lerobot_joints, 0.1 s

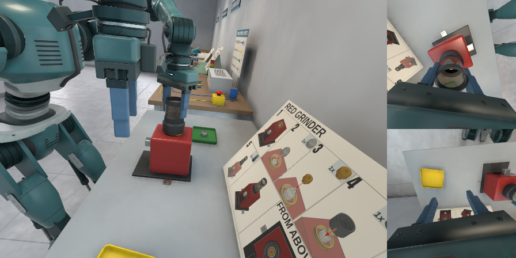R joints 111 53 -96 93 -77 101 22, 476 -289 275, 0 0 -100, -31 95 0, 70. L joints 118 0 -120 73 -53 73 122, 488 -31 201, 0 0 -100, -88 48 0, 57. Torso joints 375. Base. Camera 624 -562 408, -12 89 -43, 98 19 11
{"right_j1.pos": 111.3, "right_j2.pos": 53.2, "right_j3.pos": -95.5, "right_j4.pos": 92.9, "right_j5.pos": -76.5, "right_j6.pos": 100.7, "right_j7.pos": 22.1, "right_grip.pos": 64, "left_j1.pos": 117.5, "left_j2.pos": 0.0, "left_j3.pos": -119.9, "left_j4.pos": 73.2, "left_j5.pos": -53.5, "left_j6.pos": 73.5, "left_j7.pos": 121.6, "left_grip.pos": 51, "t1.pos": 375.5, "forward.pos": 0.0, "left.pos": 0.0, "turn_left.pos": 0.0}

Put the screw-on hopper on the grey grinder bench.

{"right_j1.pos": 111.3, "right_j2.pos": 53.2, "right_j3.pos": -95.5, "right_j4.pos": 92.9, "right_j5.pos": -76.6, "right_j6.pos": 100.6, "right_j7.pos": 22.1, "right_grip.pos": 64, "left_j1.pos": 120.1, "left_j2.pos": -1.3, "left_j3.pos": -123.5, "left_j4.pos": 73.5, "left_j5.pos": -49.1, "left_j6.pos": 70.8, "left_j7.pos": 147.7, "left_grip.pos": 43, "t1.pos": 375.5, "forward.pos": -0.1, "left.pos": 0.1, "turn_left.pos": 0.0}
